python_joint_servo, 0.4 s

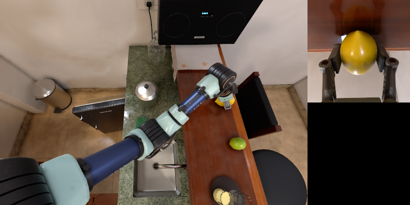R joints -37 38 77 -17 -90 31, 543 327 1075, 50 2 -87, -4 100 0, 54. Torso joints 398. Base. Camera 201 60 1658, 1 41 -91, 100 -2 0
arm.servo_j([-0.647, 0.658, 1.349, -0.288, -1.569, 0.545])
arm.gripper.move(0.054)
torso.move(0.398)
base.move(0.000, 0.000, 0.000)

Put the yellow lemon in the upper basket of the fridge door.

arm.servo_j([-0.704, 0.632, 1.538, -0.281, -1.700, 0.606])
arm.gripper.move(0.050)
